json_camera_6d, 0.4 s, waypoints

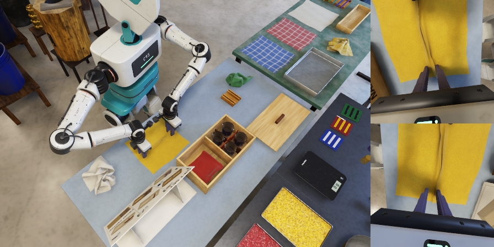R -230 161 1312, -4 54 84, 70 62 -37, 26. L -85 46 1392, -3 54 84, -69 -62 37, 24. Base. Camera 1211, 4 -54 -84
{"right": {"position": [-0.230, 0.161, 1.312], "rotation": [0.717, -0.572, 0.398, 0.696, 0.617, -0.367], "gripper": 0.026}, "left": {"position": [-0.085, 0.046, 1.392], "rotation": [-0.721, 0.568, -0.397, -0.692, -0.618, 0.372], "gripper": 0.024}, "base": [0.000, 0.000, 0.000]}

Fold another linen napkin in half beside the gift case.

{"right": {"position": [-0.230, 0.163, 1.314], "rotation": [0.717, -0.570, 0.402, 0.697, 0.614, -0.371], "gripper": 0.013}, "left": {"position": [-0.084, 0.048, 1.395], "rotation": [-0.714, 0.576, -0.399, -0.699, -0.612, 0.370], "gripper": 0.013}, "base": [0.000, 0.000, 0.000]}
